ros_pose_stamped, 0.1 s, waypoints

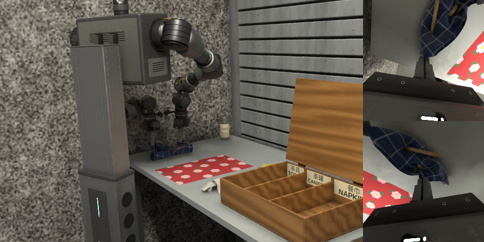R 449 34 92, -3 8 -100, 94 33 0, 2. L 331 129 92, 0 0 -100, -23 -97 0, 2. Base. Camera -1256 -1229 639, 79 58 -21, 58 -81 -6
right_pose: {position: {x: 0.4494, y: 0.0343, z: 0.0923}, orientation: {x: -0.576, y: -0.816, z: -0.026, w: 0.036}}
right_gripper: {position: 0.0019}
left_pose: {position: {x: 0.3310, y: 0.1287, z: 0.0921}, orientation: {x: 0.993, y: -0.115, z: 0.002, w: 0.000}}
left_gripper: {position: 0.0021}
base: {forward: 0.0000, left: 0.0000, turn_left: 0.000}

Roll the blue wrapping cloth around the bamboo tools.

right_pose: {position: {x: 0.4572, y: 0.0360, z: 0.0966}, orientation: {x: -0.578, y: -0.815, z: -0.027, w: 0.037}}
right_gripper: {position: 0.0000}
left_pose: {position: {x: 0.3307, y: 0.1294, z: 0.0954}, orientation: {x: 0.993, y: -0.116, z: 0.001, w: 0.003}}
left_gripper: {position: 0.0000}
